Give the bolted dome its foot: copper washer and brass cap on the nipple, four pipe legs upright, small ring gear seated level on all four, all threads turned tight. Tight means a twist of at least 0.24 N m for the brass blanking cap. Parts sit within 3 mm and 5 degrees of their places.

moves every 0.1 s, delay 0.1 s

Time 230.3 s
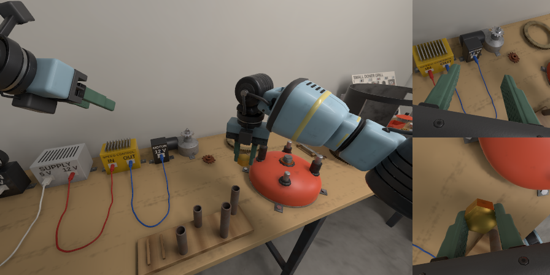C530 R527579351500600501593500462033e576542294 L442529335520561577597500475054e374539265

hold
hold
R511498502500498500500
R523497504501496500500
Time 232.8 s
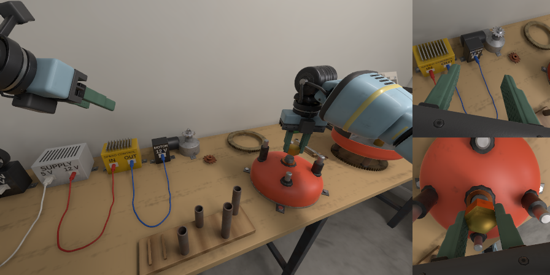C530 R568575360500600500599500485033e593539290 L442529335520561577597500475054e374539265

R499505500
R499505500
R499505500
R500505500
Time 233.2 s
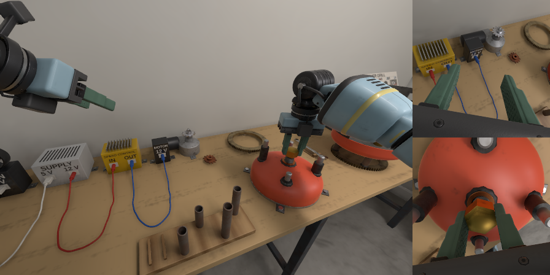C530 R567578360500600500599500485033e593540290 L442529335520561577597500475054e374539265

R500505500
R500505500
R500505500
R500505500
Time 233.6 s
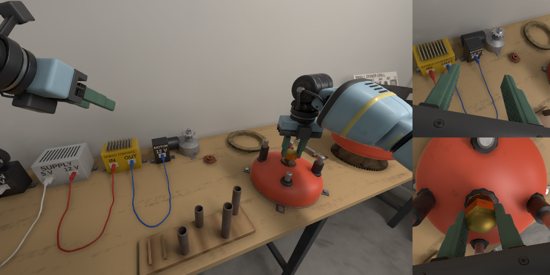C530 R567580360500600500599500485033e593542290 L442529335520561577597500475054e374539265

R500505500
R500505500
hold
hold
